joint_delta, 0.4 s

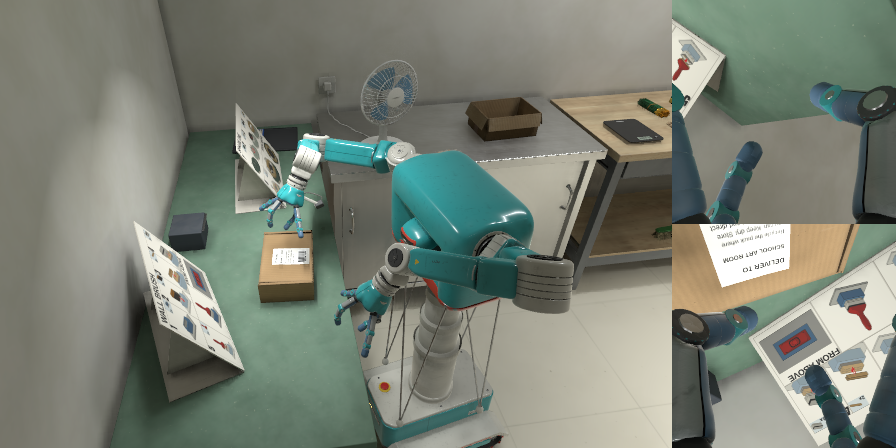R joints 71 60 -41 120 71 -86 47, 497 -180 183, 53 25 -81, 74 33 59, 50, tips 0 -32 123, 96 0 109, 0 31 123, -96 0 108. L joints 139 83 -124 137 79 -53 77, 428 257 184, 57 -7 -82, -81 8 -58, 51, tips 0 32 123, 93 0 111, 0 -32 124, -96 0 108. Torso joints 391. Base. Camera 684 961 1045, -24 -76 -60, -95 32 -2

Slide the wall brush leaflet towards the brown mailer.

R500499500499500500500499t500500500i500500500m500500500r500500500 L500500500499501500498499t500501500i503500497m500500500r500500500 B497491612
